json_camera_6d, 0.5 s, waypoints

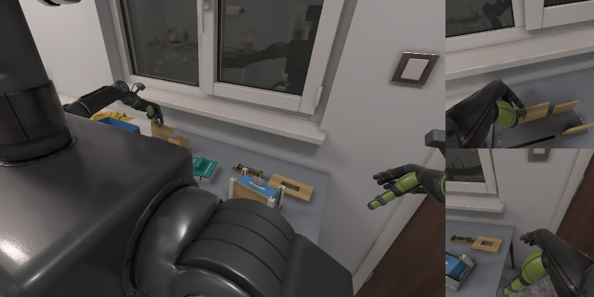R 367 100 505, -47 50 73, 62 -40 68, 96, tips 15 -12 123, 21 106 124, 4 106 125, -13 107 122, -28 104 102. L -295 -118 1003, 41 87 28, -37 44 -82, 0, tips 15 -38 124, 16 -55 126, 6 -44 71, -10 -41 63, -21 -39 57. Base. Camera 541, 3 -85 -52
{"right": {"position": [0.367, 0.100, 0.505], "rotation": [-0.628, -0.769, 0.120, 0.618, -0.399, 0.677], "gripper": 0.096, "thumb": [0.015, -0.012, 0.123], "index": [0.021, 0.106, 0.124], "middle": [0.004, 0.106, 0.125], "ring": [-0.013, 0.107, 0.122], "little": [-0.028, 0.104, 0.102]}, "left": {"position": [-0.295, -0.118, 1.003], "rotation": [0.834, -0.231, -0.502, -0.372, 0.437, -0.819], "gripper": 0.000, "thumb": [0.015, -0.038, 0.124], "index": [0.016, -0.055, 0.126], "middle": [0.006, -0.044, 0.071], "ring": [-0.010, -0.041, 0.063], "little": [-0.021, -0.039, 0.057]}, "base": [0.000, 0.000, 0.000]}

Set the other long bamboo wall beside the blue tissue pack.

{"right": {"position": [0.367, 0.100, 0.505], "rotation": [-0.627, -0.770, 0.119, 0.619, -0.399, 0.677], "gripper": 0.096, "thumb": [0.015, -0.012, 0.123], "index": [0.021, 0.106, 0.124], "middle": [0.004, 0.106, 0.125], "ring": [-0.013, 0.107, 0.122], "little": [-0.028, 0.104, 0.102]}, "left": {"position": [-0.267, -0.192, 0.935], "rotation": [0.823, -0.216, -0.525, -0.403, 0.429, -0.809], "gripper": 0.000, "thumb": [0.016, -0.041, 0.124], "index": [0.016, -0.053, 0.125], "middle": [0.006, -0.044, 0.071], "ring": [-0.010, -0.041, 0.063], "little": [-0.021, -0.039, 0.057]}, "base": [0.000, 0.000, 0.000]}
